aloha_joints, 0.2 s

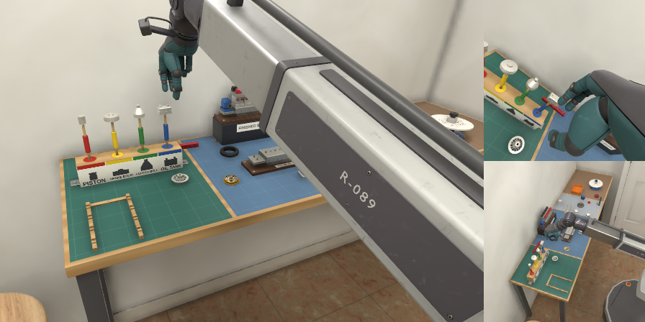R joints -22 107 182 -4 -70 7, 738 291 240, 1 2 -100, 96 27 1, 40, tips 15 19 122, 24 75 123, 6 75 123, -9 31 78, -18 32 70. Torso joints 522. Base. Camera -29 282 475, 86 -18 -48, -18 -98 4
[-0.393, 1.873, 0.182, -0.065, -1.218, 0.126, 0.43, 0.015, 0.019, 0.122, 0.024, 0.075, 0.123, 0.006, 0.075, 0.123, -0.009, 0.031, 0.078, -0.018, 0.032, 0.070, 0.522, 0.000, 0.000, 0.000]

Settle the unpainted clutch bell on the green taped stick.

[-0.369, 1.893, 0.164, -0.058, -1.248, 0.096, 0.43, 0.015, 0.019, 0.122, 0.024, 0.074, 0.123, 0.006, 0.075, 0.123, -0.009, 0.031, 0.077, -0.018, 0.032, 0.071, 0.522, 0.000, 0.000, 0.000]
